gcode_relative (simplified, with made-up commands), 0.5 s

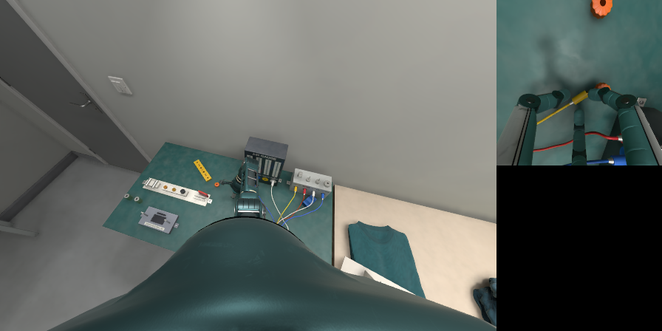R 503 18 825, 18 7 -98, 77 -63 10, 33, tips 0 -25 152, 22 12 152, -22 13 152. Base. Camera 101 -5 1685, 55 -4 -83, -7 -100 0

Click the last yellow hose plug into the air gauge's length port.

G91 G1 X-0.4 Y0.7 Z-12.3 A-0.3 B0.6 C0.1 S24.8
M100 (thumb) 0.0 6.1 -0.1
M100 (index) 1.0 -0.1 0.3
M100 (middle) 6.1 -3.0 0.4
